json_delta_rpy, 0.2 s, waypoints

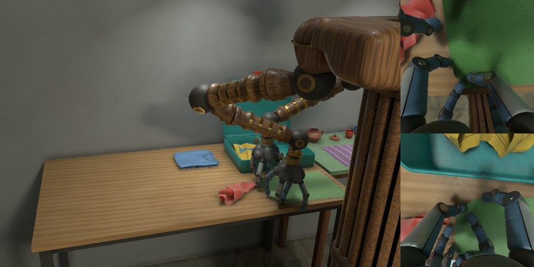R 557 124 21, 1 1 -100, -68 -73 -1, 14, tips 0 -22 182, 60 0 179, 0 12 179, -70 0 179. L 375 125 19, 11 9 -99, 61 -79 0, 14, tips 0 12 179, 64 0 179, 1 -21 178, -95 0 179. Base. Camera -897 903 872, 89 -28 -37, -29 -96 3

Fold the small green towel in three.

{"right": {"position": {"x": -1.6, "y": -2.1, "z": -4.5}, "rotation": {"roll": -0.7, "pitch": 0.6, "yaw": 0.0}, "grip": 0.01, "thumb": {"thumb_x": 0.0, "thumb_y": 11.5, "thumb_z": -7.9}, "index": {"index_x": -0.1, "index_y": 0.0, "index_z": 0.1}, "middle": {"middle_x": -0.1, "middle_y": 0.2, "middle_z": 0.1}, "ring": {"ring_x": 0.0, "ring_y": -0.2, "ring_z": -0.2}}, "left": {"position": {"x": 0.6, "y": 0.0, "z": -2.5}, "grip": 0.10, "thumb": {"thumb_x": 0.0, "thumb_y": 4.6, "thumb_z": 2.2}, "index": {"index_x": 0.4, "index_y": 0.0, "index_z": 0.0}, "middle": {"middle_x": -0.8, "middle_y": -1.2, "middle_z": 0.7}, "ring": {"ring_x": -0.4, "ring_y": 0.0, "ring_z": -0.1}}, "base": {"forward": -0.1, "left": -0.1, "turn_left": 0.0}}
